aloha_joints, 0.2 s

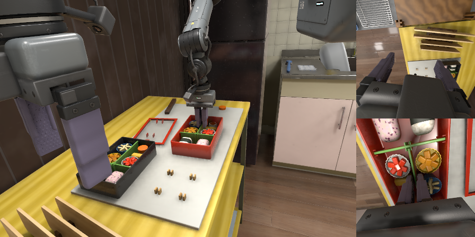R joints 92 29 -127 115 -56 -13 -91, 359 -151 912, 0 0 -100, 99 -13 0, 12. L joints 142 64 -144 112 -78 17 -166, 420 420 1151, 0 0 -100, 90 -43 0, 94. Torso joints 685. Base. Camera 244 593 1279, 24 -88 -41, -97 -23 -8
[2.475, 1.115, -2.505, 1.954, -1.361, 0.295, -2.889, 1.00, 1.599, 0.499, -2.212, 2.010, -0.983, -0.226, -1.582, 0.13, 0.685, 0.000, 0.000, 0.000]

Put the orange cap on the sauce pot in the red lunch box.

[2.475, 1.114, -2.505, 1.954, -1.361, 0.294, -2.889, 1.00, 1.605, 0.501, -2.209, 2.016, -0.988, -0.223, -1.578, 0.13, 0.685, 0.000, 0.000, 0.000]
